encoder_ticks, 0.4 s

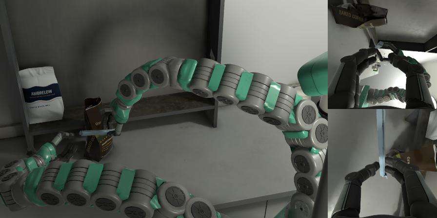R joints 10 11 -22 15 43 18 27, 750 46 228, 42 18 -89, 87 -34 34, 7, tips 0 -13 145, 12 12 146, -12 11 147. L joints 14 20 11 13 65 34 62, 759 204 265, 19 -97 -12, 2 -12 99, 25, tips 0 22 146, 12 -21 147, -12 -21 147. Camera -366 918 1312, 57 -59 -58, -73 -69 -1
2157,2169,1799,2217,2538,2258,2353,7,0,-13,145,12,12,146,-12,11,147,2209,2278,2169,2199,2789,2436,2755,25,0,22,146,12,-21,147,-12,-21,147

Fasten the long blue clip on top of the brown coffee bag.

2154,2168,1798,2212,2535,2260,2343,0,0,-3,140,12,4,143,-12,2,144,2208,2275,2168,2203,2787,2434,2750,26,0,22,146,12,-21,147,-12,-21,147
